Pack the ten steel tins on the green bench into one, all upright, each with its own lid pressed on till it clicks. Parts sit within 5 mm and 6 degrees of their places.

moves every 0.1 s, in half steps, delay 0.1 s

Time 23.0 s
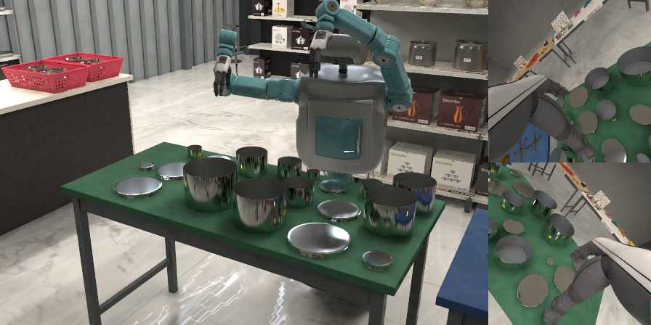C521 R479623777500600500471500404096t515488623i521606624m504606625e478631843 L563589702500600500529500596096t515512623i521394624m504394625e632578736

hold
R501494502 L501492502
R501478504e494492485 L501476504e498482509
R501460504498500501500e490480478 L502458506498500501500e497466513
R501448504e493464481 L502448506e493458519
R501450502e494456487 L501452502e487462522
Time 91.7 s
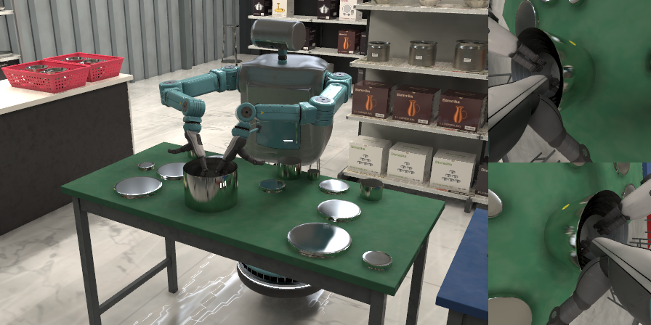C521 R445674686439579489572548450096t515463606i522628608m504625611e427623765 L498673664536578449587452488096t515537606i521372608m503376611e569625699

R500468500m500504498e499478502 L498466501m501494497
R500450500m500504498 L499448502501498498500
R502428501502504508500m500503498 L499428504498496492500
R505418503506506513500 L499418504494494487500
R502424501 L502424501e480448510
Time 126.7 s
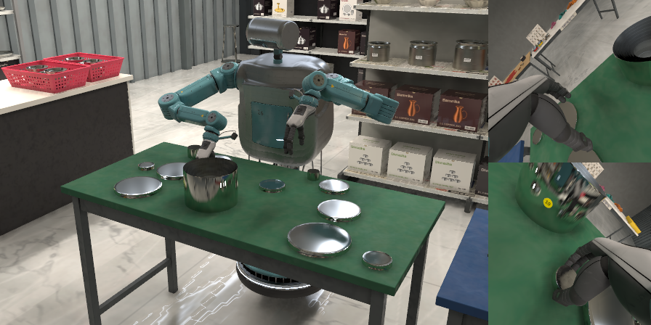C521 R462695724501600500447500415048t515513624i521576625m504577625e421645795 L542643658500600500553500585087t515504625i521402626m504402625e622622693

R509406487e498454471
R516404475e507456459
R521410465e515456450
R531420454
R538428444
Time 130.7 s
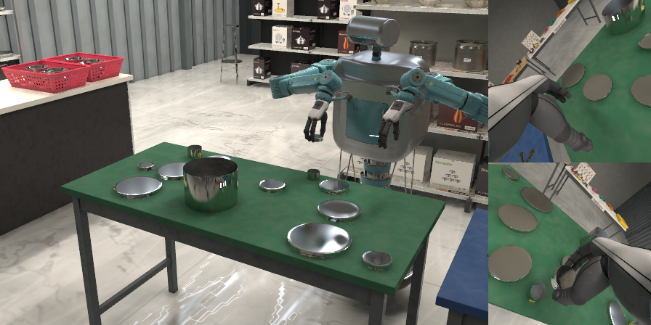C521 R569656722500600500433500425048t516514624i521576625m504577625e540624795 L624643671500600500567500575087t515504625i521402626m504402625e709621692

hold
R499536498
R498574499t499507500i500495500
R498598499
R497602497
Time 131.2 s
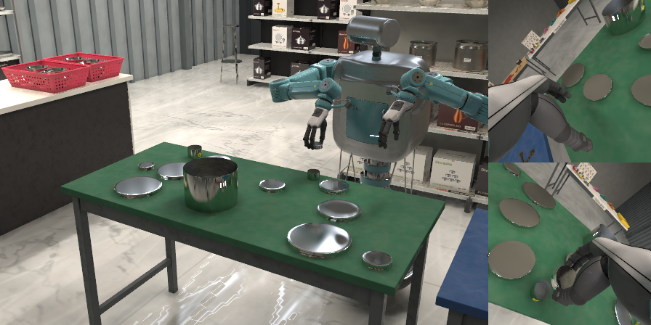C521 R569666721500600500433501425048t515514624i521576625m504577625e540628796 L625643671500600500567500575087t515504625i521402626m504402625e709621692

R497596497e505544511
R498580499e505532509
R498546501498500501500
hold
R500500500
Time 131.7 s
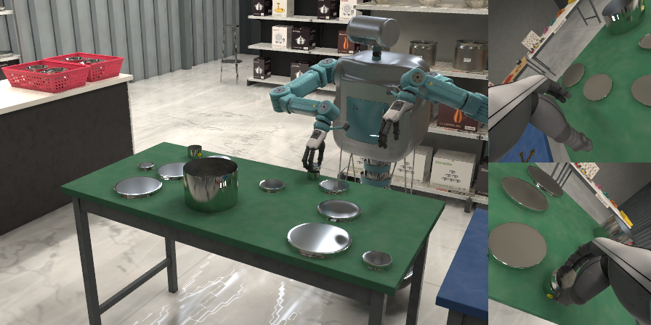C521 R568686721500600500433500425048t514514625i521576626m504577625e541639799 L625643671500600500567500575087t515504625i521402626m504402625e709621692

Rt501507499
R500500500
R500508500
R498516499
R499522498
R500522500
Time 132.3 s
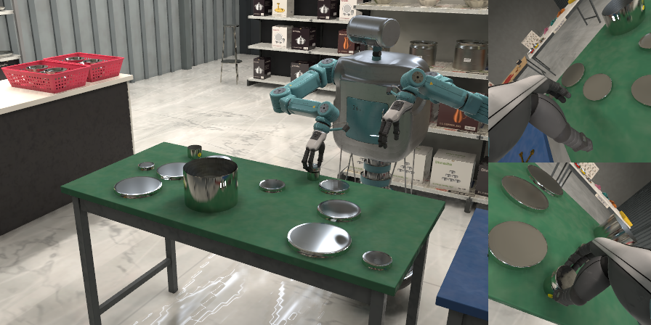C521 R568687721500600500433500425048t515514624i521576626m504577625e541640799 L625643671500600500567500575087t515504625i521402626m504402625e709621692

R500518500
R500512500
hold
R500502500t502507499m500498500
hold
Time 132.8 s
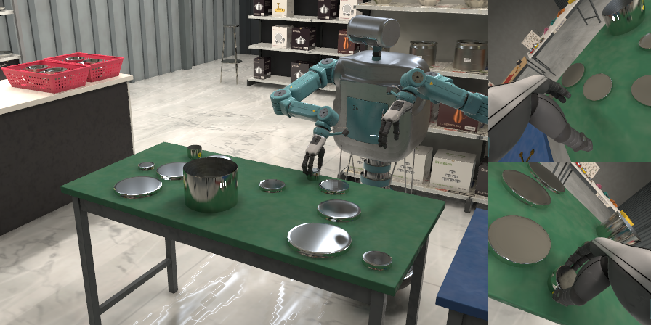C521 R568691721500600500433500425048t515514624i521576626m504577625e542642799 L625643671500600500567500575087t515504625i521402626m504402625e709621692

hold
hold
Rt501505500i500496499m500499500
Rt500502500i500499500
Rt500499500i500501500m500501500
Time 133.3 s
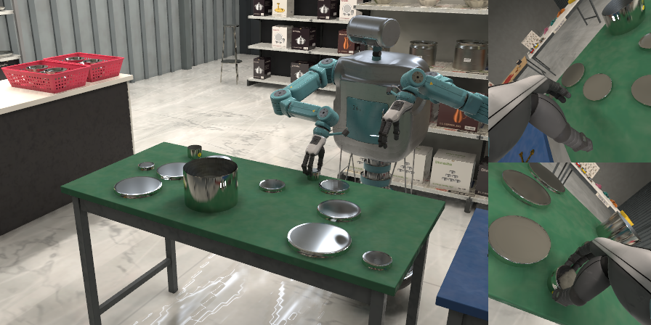C521 R568691721500600500433500425048t516514624i521576626m504577625e542642799 L625643671500600500567500575087t515504625i521402626m504402625e709621692

Rt500499500i500501500m500502500
Rt500498500i500502500m500503500
Rt500498500i500503500m500503500
Rt500495500i500507500m500505500
Rt500491500i500512500m500510500
Rt500493500i500509500
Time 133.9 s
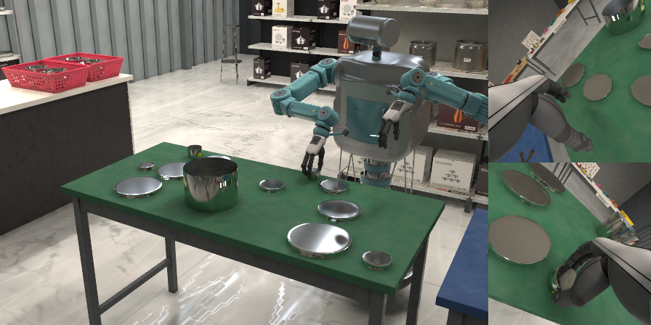C521 R568691721500600500433500425056t516510624i521581626m504581625e542642799 L625643671500600500567500575087t515504625i521402626m504402625e709621692

hold
Rt500499500
hold
R500498500
R500484500
R505470505
R529476531
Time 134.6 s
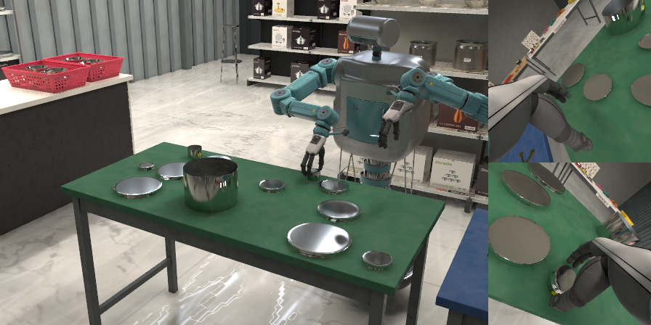C521 R568690721500600500433500425071t515503624i521589626m504590625e542642799 L625643671500600500567500575087t515504625i521402626m504402625e709621692

R551496556e496506507
R545532556
R525558539
R513558523m500497501
R498502499500500500500t500499500i500496500
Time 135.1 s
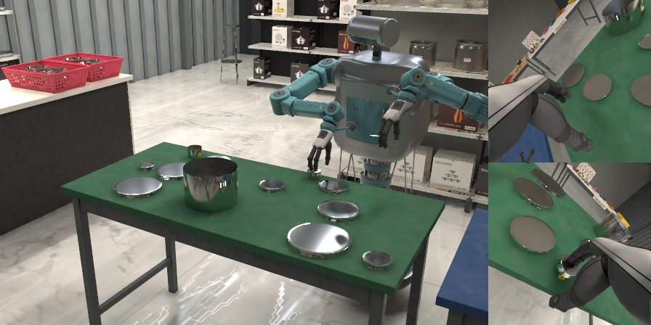C521 R576689730498600495433495426077t515503624i521594625m504596623e541644801 L625643671500600500567500575087t515504625i521402626m504402625e709621692

R494498493m500490503
Ri500496500m500490502
Ri500500501m500498500
Ri500501500m500498500 L500498500
hold
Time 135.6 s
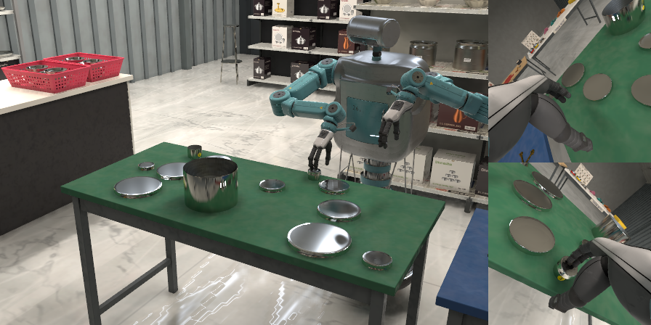C521 R576688729497600494433493426073t515502624i521590625m504591626e541644801 L625643671500600500567500575087t515504625i521402626m504402625e709621692

R499502498507500496500
R496498495512500492500
R478498475512500492500
R455500448e503482489
R453514449503500497500e504488491
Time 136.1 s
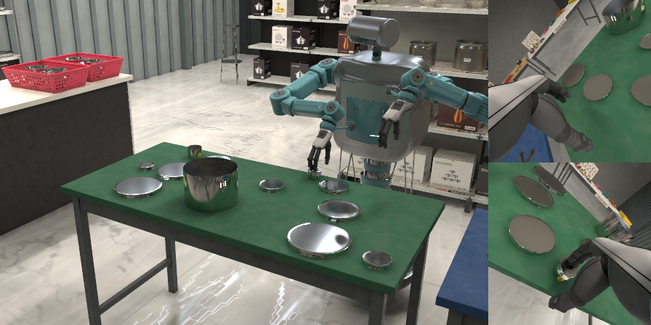C521 R576688729500600499433499425073t515502624i521591625m504589625e541643800 L625643671500600500567500575087t515504625i521402626m504402625e709621692

R474534474m500504501
R495534495
hold
hold
R499500498
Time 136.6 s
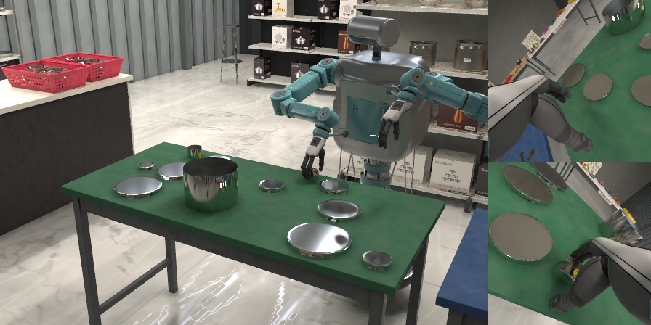C521 R569693721502600502433502426074t515502624i521591625m504591626e542643799 L625643671500600500567500575087t515504625i521402626m504402625e709621692

hold
R500476500t500497500i500503500m500503499
R502440499
R509424504501492496500m500503500
R521434509501480489500
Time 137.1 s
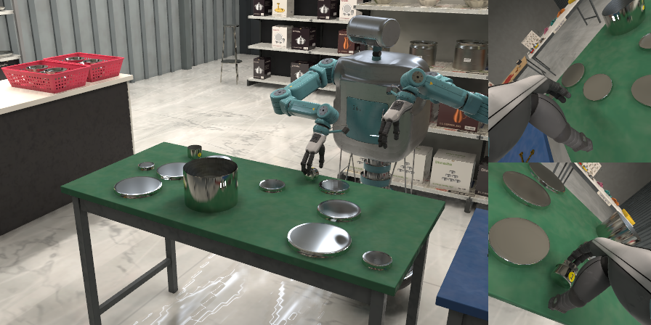C521 R569687721502600501433502426078t515500624i521593625m504593625e541640799 L625643671500600500567500575087t515504625i521402626m504402625e709621692

R528456513502472483500
R533478514501468481500e483492519
R537494515503466481500e485500521
R537500515503466481500e489506520
R537502515502468479500
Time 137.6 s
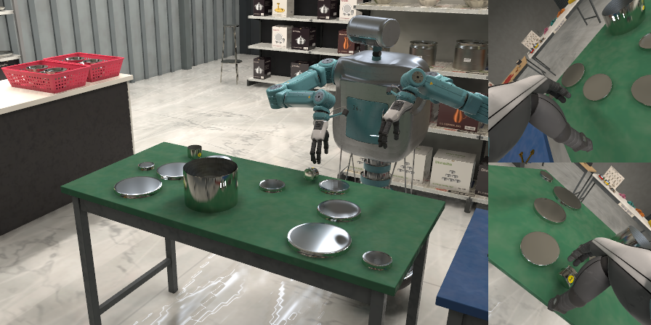C521 R577677724515599505455511412080t515500624i521594625m504595625e537637803 L625643671500600500567500575087t515504625i521402626m504402625e709621692

R535502513500468479500
R535502513500468479500
R535504513503466481500
R537502513503466481500
R539502512503468481500
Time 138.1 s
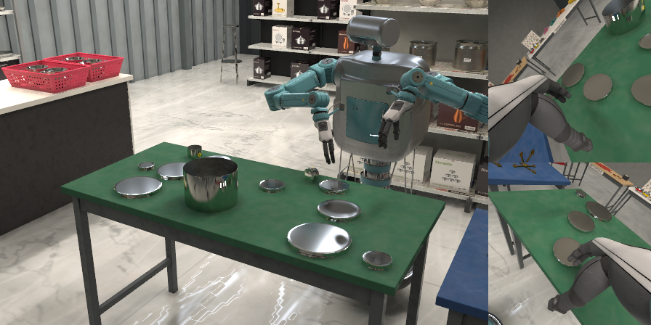C521 R587677728530595513486518403080t515500624i521594625m504595625e536640806 L625643671500600500567500575087t515504625i521402626m504402625e709621692

R537502513500468479500
R537504513500468479500
R537504515503466481500
R537502515503466481500
R539502512501468481500
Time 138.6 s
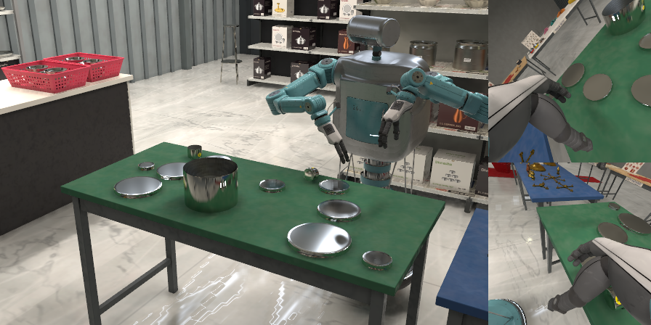C521 R597677732541588525519519404080t515500624i521594625m504595625e538645806 L625643671500600500567500575087t515504625i521402626m504402625e709621692

R537504513501468481500
R539504512503466481500
R539502512503466481500
R539502514502468479500
R539504514500468479500
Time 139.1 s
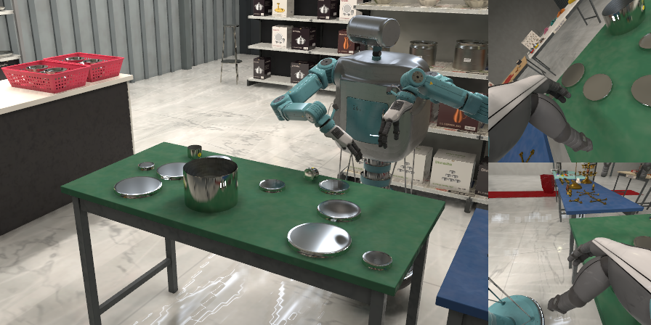C521 R608678736545579540551514415080t515500624i521594625m504595625e544650801 L625643671500600500567500575087t515504625i521402626m504402625e709621692

R539504512501466481500
R539502512501466481500
R537502513502470483500
R534502511502472485500
R523502508501480489500
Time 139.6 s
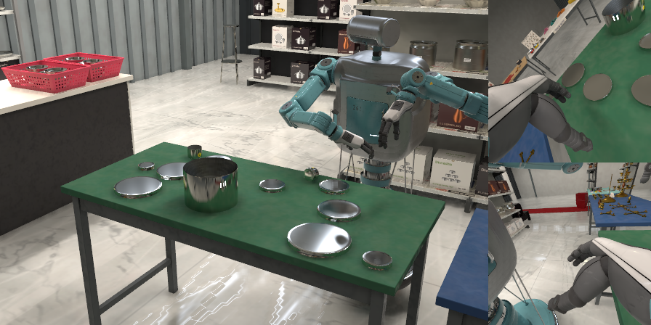C521 R618678740545571555575503434080t515500624i521594625m504595625e553654795 L625643671500600500567500575087t515504625i521402626m504402625e709621692

R511502503
hold
R500500500500500500500
hold
B504499499
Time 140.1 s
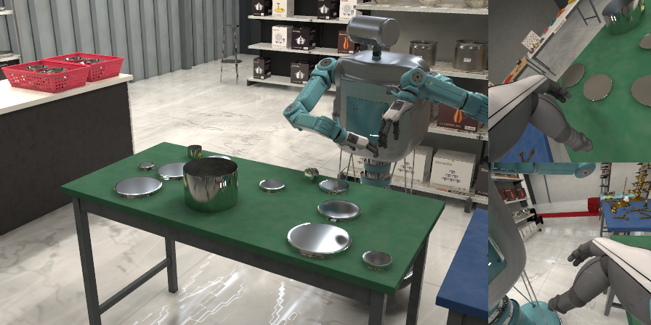C521 R621678741543568559581500441080t515500624i521594625m504595625e557655792 L625643671500600500567500575087t515504625i521402626m504402625e709621692

B513497497
B525494494
R495502497 B537491490
B548489487
B555487486
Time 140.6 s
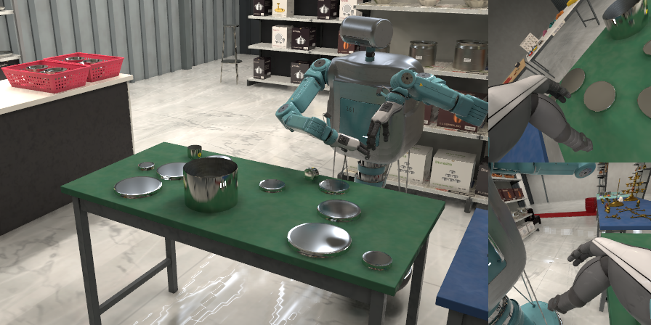C521 R609678735544568558579500439080t515500624i521594625m504595625e548655788 L611643665500600500568500573087t515504625i521402626m504402625e699621685

B559486485
B560485484
B559485485
B555487486
B548489487
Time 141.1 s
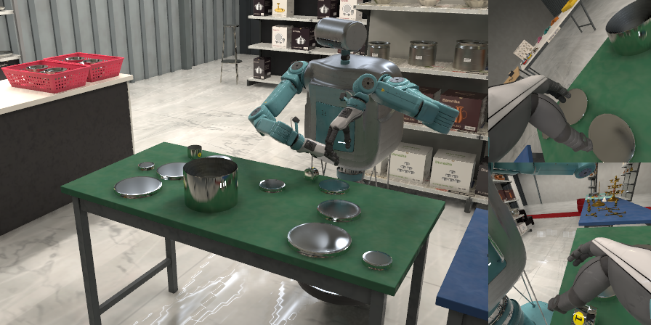C521 R576678719548568555576500435080t515500624i521594625m504595625e519655776 L574643649500600500572500569087t515504625i521402626m504402625e663621665

B539491490
B529493493
B516496496
hold
R504498501500500500500 L505498503
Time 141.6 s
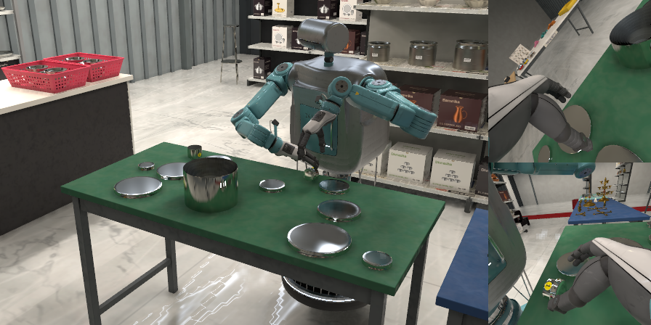C521 R559678712550568554574500432080t515500624i521594625m504595625e501655770 L554643641501600500574500567087t515504625i521402626m504402625e641621653

hold
hold
hold
hold
R506522507503504497500t500503500i500497500m500498500
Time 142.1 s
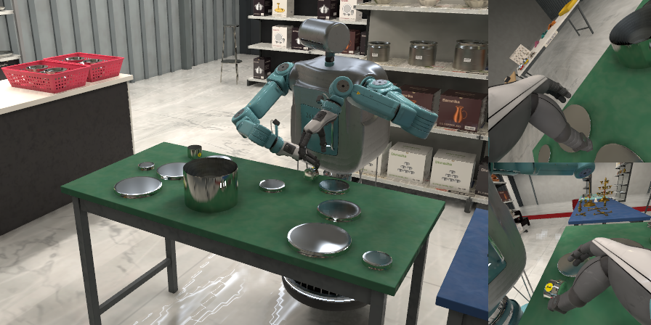C521 R560678712550568554574500433080t515500624i521594625m504595625e502655770 L556643642500600500574500567087t515504625i521402626m504402625e642621653

R511546511509506493500t500506500i500493500m500495500
R513558517510506491500t500506500
R515556517507506494500t500505500m500495500
R512548513503504497500i500497500m500499500
R509534510t500507500i500495500m500498499
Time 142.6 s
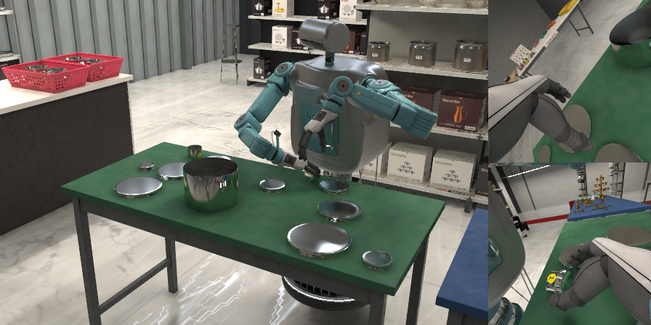C521 R563690715556562555570500429067t515506624i521587625m504589625e504662774 L555643642500600500574500567087t515504625i521402626m504402625e642621653

R504518505t500501500i500500501m500498500
Rt500499500i500502500
Ri500502500
hold
Rt500503500i500497500m500497500
R500498500t500506500i500495500m500495500
Ri500495500m500495500
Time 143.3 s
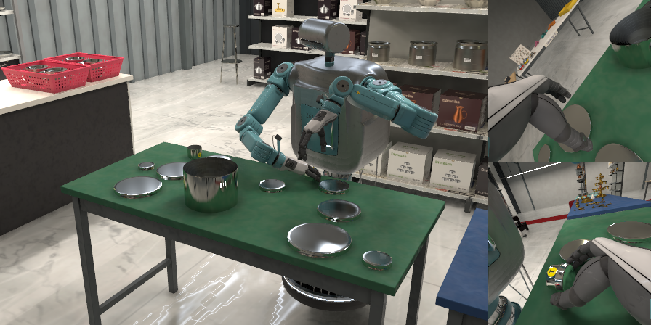C521 R564693716556562555570500429063t515508624i521586625m504586625e505664775 L555643642500600500574500567087t515504625i521402626m504402625e642621653

Rt500505500i500495500m500495500
Rt500504500i500495500m500495500
Rt500504500i500495500m500495500
Rt500499500i499500500m500495500
R500502500i499500500m500499500
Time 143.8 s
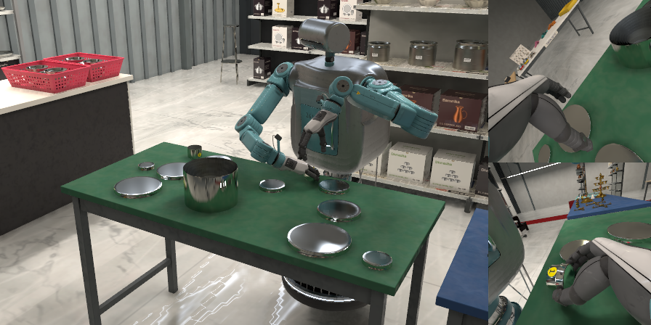C521 R564693716556562555570500429050t515514624i521579625m504579625e505664775 L555643642500600500574500567087t515504625i521402626m504402625e642621653

Rt500505500i500497500
Rt500510499i500494499m500499499
Rt500512499i500493499m500497499
hold
R494484502499502502500t500511499i500493500m500496500
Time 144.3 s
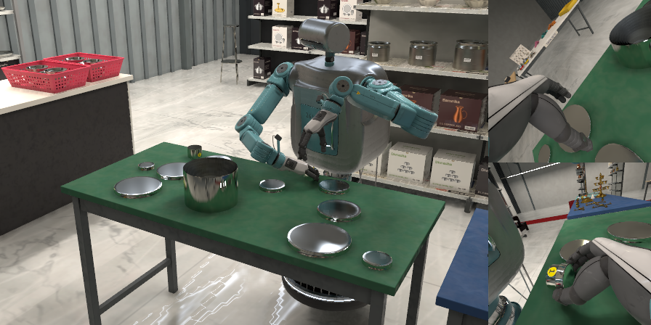C521 R564693716556562555570500429048t515515624i521578625m504577625e505664775 L555643642500600500574500567087t515504625i521402626m504402625e642621653

R482460503496504509500
R463456508493508519500t501511499m500496499
R446472513491514527500i500493499
R438486515490516532500e443466541
R436492516488516532500
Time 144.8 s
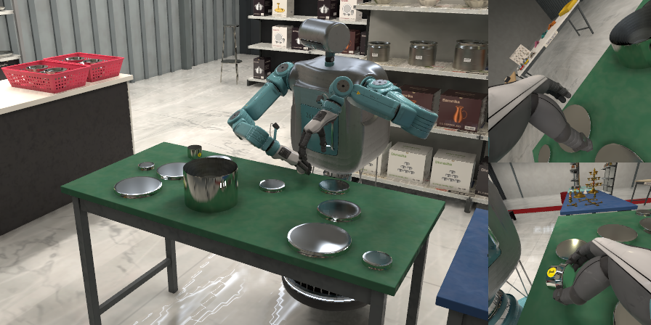C521 R555686718549573547564507423047t515515624i521578626m504577625e497660780 L555643642500600500574500567087t515504625i521402626m504402625e642621653

R436496516488514532500
R435496514488514532500
R435496514489516534500
R436498516489516534500
R438498515488514532500
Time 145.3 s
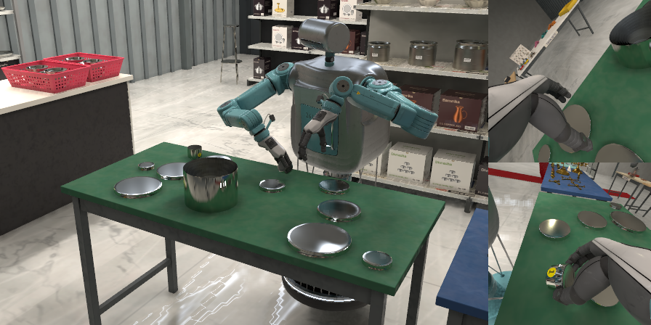C521 R537686721530590533549515414047t515515624i521578626m504577625e485652791 L555643642500600500574500567087t515504625i521402626m504402625e642621653

R438498515488514532500
R438500515489516534500
R438500515489516534500
R437498513489516534500
R437500513489516534500
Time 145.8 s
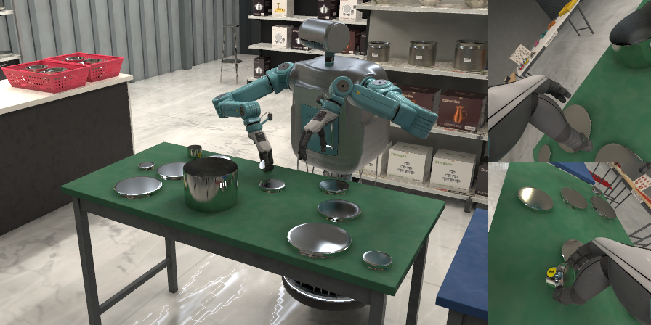C521 R519686725504598520530518406047t515515624i521578626m504577625e479646801 L555643642500600500574500567087t515504625i521402626m504402625e642621653

R437500513489514534500
R438500515489514534500
R438502515488516532500t502511499i499493499
R439502513488516532500
R437502513489516534500
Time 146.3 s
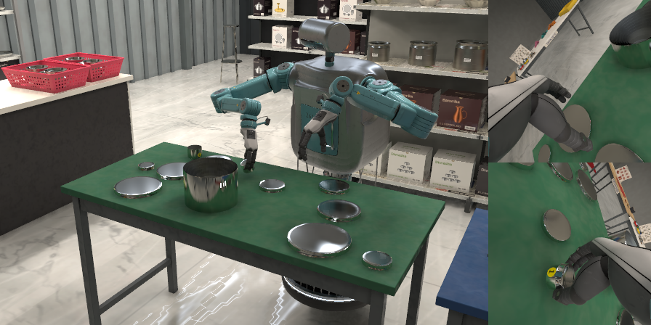C521 R501686728476597511511514402047t516515625i521578626m504577625e477643810 L555643642500600500574500567087t515504625i521402626m504402625e642621653

R437502513489516534500
R439504513489514534500e499500525
R437506513489514534500e501502525
R445516511490514530500e504510522
R457530508490512524500e507518517
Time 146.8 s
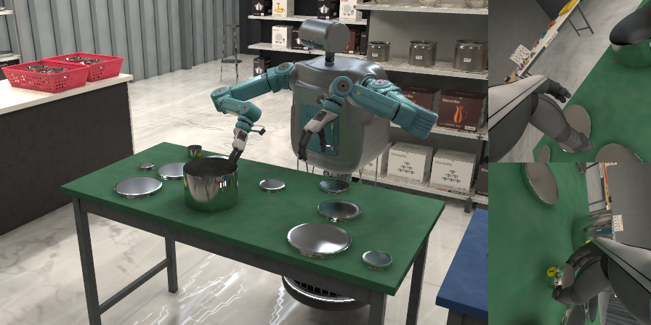C521 R483687732449586506495504400047t516515625i520578625m504577625e476643817 L555643642500600500574500567087t515504625i521402626m504402625e642621653

R474530505494506516500
R488514501
hold
hold
R500500500
R500506500
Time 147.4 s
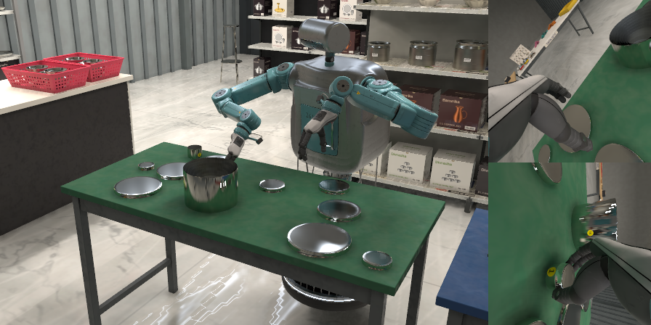C521 R478691733441581506491500400047t516515625i520578625m504577625e478646820 L555643642500600500574500567087t515504625i521402626m504402625e642621653

R500510500
R500510500t499511499m500497500
R500506500
hold
hold
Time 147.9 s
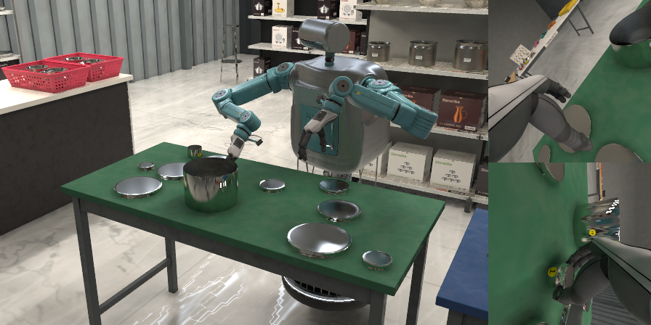C521 R478693732441581506491500400047t515515625i520578625m504577626e478647820 L555643642500600500574500567087t515504625i521402626m504402625e642621653

R500502500500502500500t501508499i500495499m500498499
Rt500503500i500498500m500499500
Rt500499500i500501500m500501500
Rt500499500i500501500m500501500
Rt500498500i500502500m500502500
Rt500498500i500502500m500503500
Rt500495500i500505500m500507500
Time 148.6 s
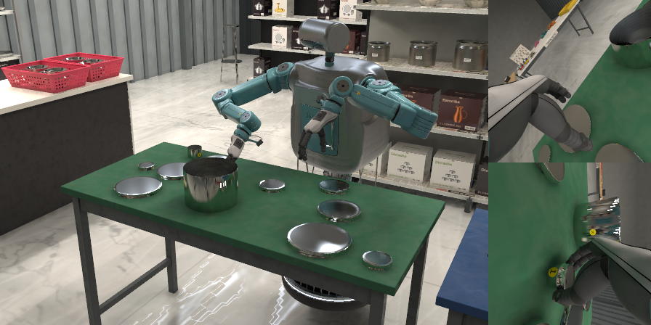C521 R478693733441581506490500401052t514512625i520580625m504579626e478647820 L555643642500600500574500567087t515504625i521402626m504402625e642621653

R500500500t501491500i500510500m500511500
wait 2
Rt500499500i501501500
hold
R500500500499500498500
R498498501499500488500
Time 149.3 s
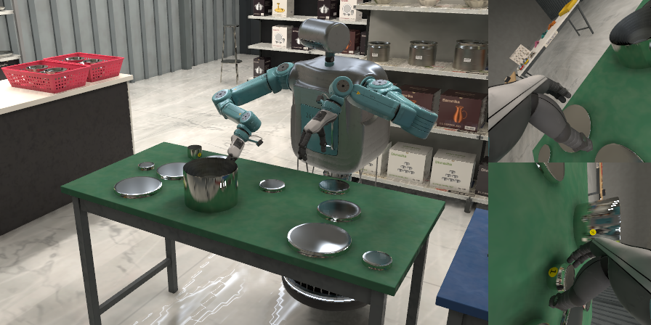C521 R478693733441581506490500401071t515504625i521590625m504590626e478647820 L555643642500600500574500567087t515504625i521402626m504402625e642621653

R496496501497500476500
R494496500497500468500
R494496500496500464500
R494494500496500462500
R494494500496500462500
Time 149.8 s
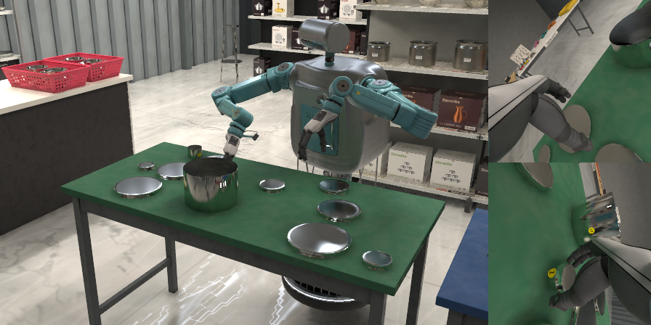C521 R478693733460592504490500401071t515504625i521590625m504590626e477644824 L555643642500600500574500567087t515504625i521402626m504402625e642621653

R494496500496500462500
R492498500496500464500
R494496500497500468500
R496498499496500472500
R496498499498500484500
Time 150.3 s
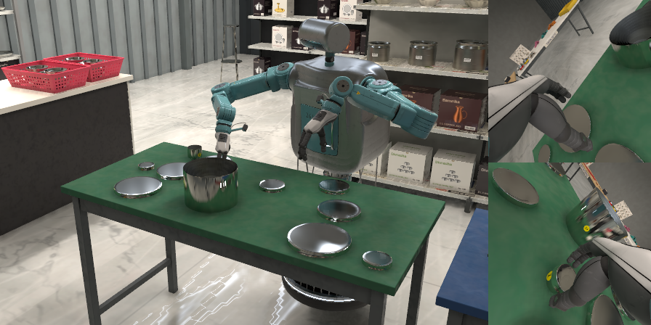C521 R478692732492600501490500401071t515504625i521590625m504590626e476640828 L555643642500600500574500567087t515504625i521402626m504402625e642621653

R498500501
hold
hold
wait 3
R502502501
hold
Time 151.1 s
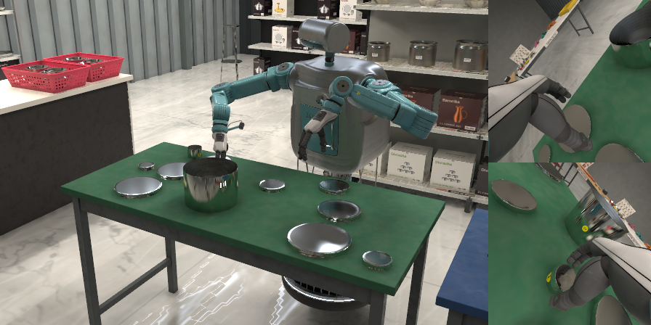C521 R478692732499600500490500401071t515504625i521590625m504590626e476640829 L555643642500600500574500567087t515504625i521402626m504402625e642621653

R500500500
R500500500499500498500
Rt500501500i500497500m500497500
R498500501t500504500i500495500m500495500
hold
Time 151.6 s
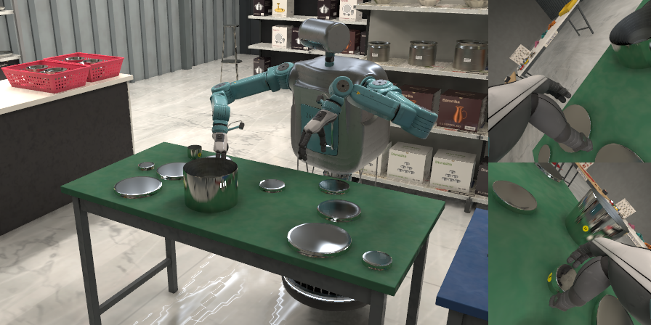C521 R478692732500600500490500401069t515504625i521588625m504589626e476640829 L555643642500600500574500567087t515504625i521402626m504402625e642621653

Rt500504500i500495500m500495500
Rt500503500i500495500m500495500
Rt500503500i500495500m500495500
Rt500503500i500495500m500495500
Rt500504500i500495500m500494500
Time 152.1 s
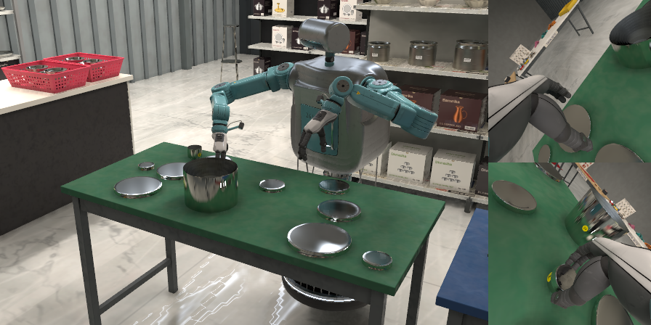C521 R478692732500600500490500401056t515510625i521580625m504581626e476640829 L555643642500600500574500567087t515504625i521402626m504402625e642621653

Rt500504500i500495500m500494500
R500498500t500504500i500495500m500494500
Rt500499500i499500500m500494500
R500500500t500503499i500498499m500499499
Rt500508499i500496499m500499499
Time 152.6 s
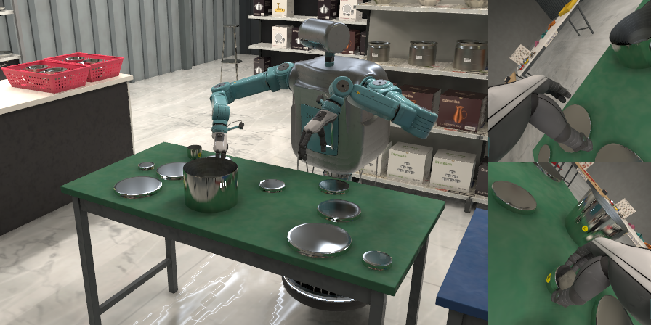C521 R478692732500600500490500401049t515510625i521576626m504574626e476640829 L555643642500600500574500567087t515504625i521402626m504402625e642621653

Rt500513499i500494499m500499499
Ri500494499m500497499
Rt501512499i500492499m500495499
Rt501511499
Ri499492499
hold
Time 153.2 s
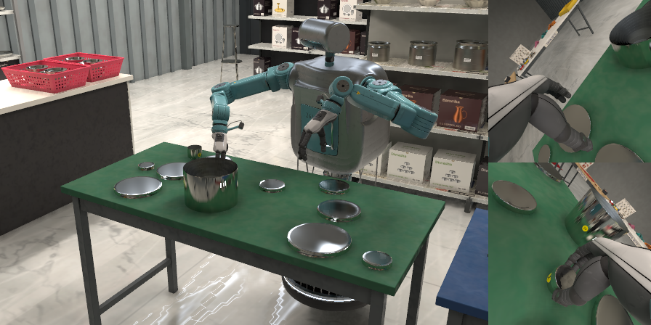C521 R478692732500600500490500401047t515513624i522575625m504574625e476640829 L555643642500600500574500567087t515504625i521402626m504402625e642621653

R497484505500504500500
R493460512500510500500
R486450523500520500500
R479456535500530500500
R476466540500534500500
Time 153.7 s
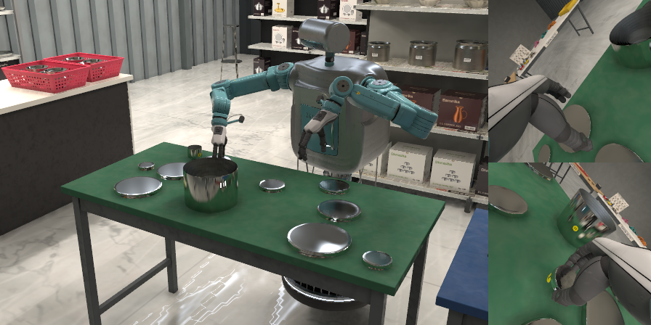C521 R476684736500600500479500402047t515513624i521575625m503574625e476637831 L555643642500600500574500567087t515504625i521402626m504402625e642621653

R474476540500536500500e503478534
R474484540502536499500
R474486542502536499500
R474488542500536500500
R474490542500536500500
